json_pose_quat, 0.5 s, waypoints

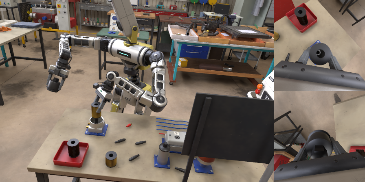R 478 -260 191, 46 -5 -88, -44 85 -28, 69. L 439 83 159, 46 -17 -87, -34 -94 0, 54. Base. Camera 1097 807 822, -72 -50 -49, -60 80 7
{"right": {"position": [0.478, -0.260, 0.191], "rotation": [0.224, -0.258, 0.936, -0.086], "gripper": 0.069}, "left": {"position": [0.439, 0.083, 0.159], "rotation": [0.044, 0.953, -0.168, 0.249], "gripper": 0.054}, "base": [0.000, 0.000, 0.000]}

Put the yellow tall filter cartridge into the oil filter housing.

{"right": {"position": [0.478, -0.259, 0.190], "rotation": [0.223, -0.257, 0.937, -0.082], "gripper": 0.059}, "left": {"position": [0.437, 0.083, 0.134], "rotation": [0.048, 0.950, -0.187, 0.246], "gripper": 0.044}}
